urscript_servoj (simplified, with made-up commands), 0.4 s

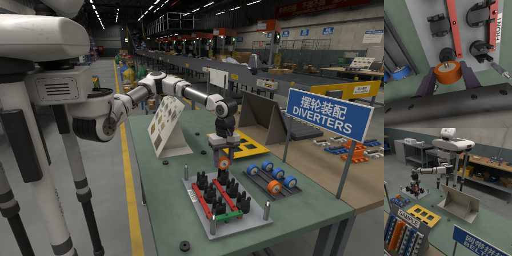R joints -53 103 94 116 80 81 27, 678 -40 104, 0 0 -100, -100 -1 0, 49. Torso joints 681. Base. Camera 350 -702 534, 27 89 -36, 96 -29 -1
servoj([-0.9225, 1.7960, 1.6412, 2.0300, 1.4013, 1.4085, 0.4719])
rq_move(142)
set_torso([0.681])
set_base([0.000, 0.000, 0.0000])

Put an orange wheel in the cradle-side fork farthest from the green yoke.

servoj([-0.9116, 1.7911, 1.6586, 2.0266, 1.4197, 1.4014, 0.4652])
rq_move(166)
set_base([0.000, 0.000, 0.0001])
